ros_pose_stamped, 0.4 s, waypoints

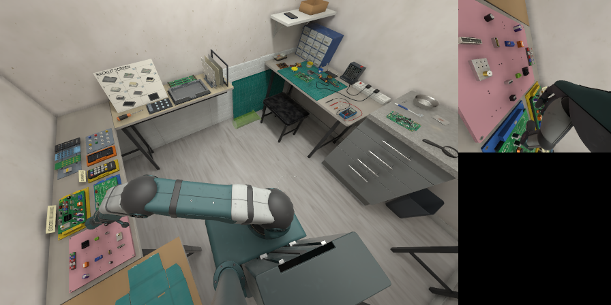R 343 685 884, 56 17 -81, -29 96 0, 19, tips 17 23 106, 17 71 108, 6 44 74. Base. Camera 6 150 1684, 51 -18 -84, -32 -95 0
pose: {position: {x: 0.3434, y: 0.6845, z: 0.8840}, orientation: {x: -0.138, y: 0.941, z: 0.045, w: 0.306}}
gripper: {position: 0.0187}
thumb: {thumb_x: 0.0166, thumb_y: 0.0235, thumb_z: 0.1064}
index: {index_x: 0.0169, index_y: 0.0706, index_z: 0.1076}
middle: {middle_x: 0.0062, middle_y: 0.0436, middle_z: 0.0739}
base: {forward: 0.0000, left: 0.0000, turn_left: 0.000}

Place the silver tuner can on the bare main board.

pose: {position: {x: 0.3436, y: 0.6848, z: 0.8838}, orientation: {x: -0.138, y: 0.942, z: 0.047, w: 0.302}}
gripper: {position: 0.0188}
thumb: {thumb_x: 0.0162, thumb_y: 0.0228, thumb_z: 0.1069}
index: {index_x: 0.0165, index_y: 0.0702, index_z: 0.1076}
middle: {middle_x: 0.0062, middle_y: 0.0437, middle_z: 0.0741}
base: {forward: -0.1060, left: 0.0039, turn_left: -0.075}
